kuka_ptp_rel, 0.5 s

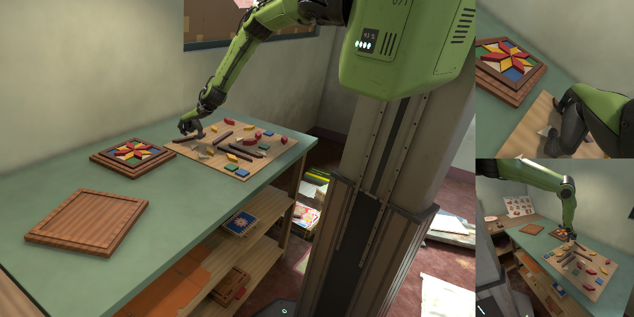R joints -62 67 72 -19 129, 95 -676 55, -3 2 -100, 33 -94 -3, 21, tips 16 22 107, 17 73 108, 6 44 74, -10 40 66. Torso joints 870. Base. Camera 665 294 572, -57 -67 -47, -79 61 9

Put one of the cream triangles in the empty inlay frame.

PTP_REL {A1 2.17, A2 -1.95, A3 -2.42, A4 1.56, A5 -2.74}
GRIP(21.1)
